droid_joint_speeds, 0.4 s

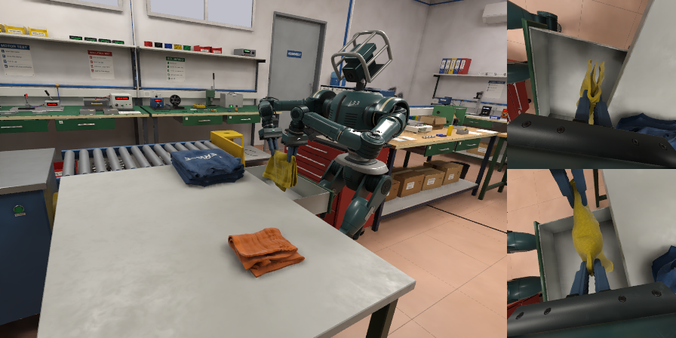R joints 83 44 -86 104 -79 67 -33, 450 -80 916, -1 47 -88, 100 1 -1, 11. L joints 75 24 -69 98 -100 99 160, 450 45 922, 0 -13 -99, 100 0 0, 8. Torso joints 346. Base. Camera 1205 970 1274, -49 -81 -33, -86 50 6

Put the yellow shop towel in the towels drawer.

[-0.10, -0.12, -0.06, -0.23, -0.08, -0.03, -0.12, 0.95, -0.05, -0.09, -0.12, -0.24, -0.14, -0.07, -0.14, 0.96, 0.000, 0.000, 0.000, 0.000]
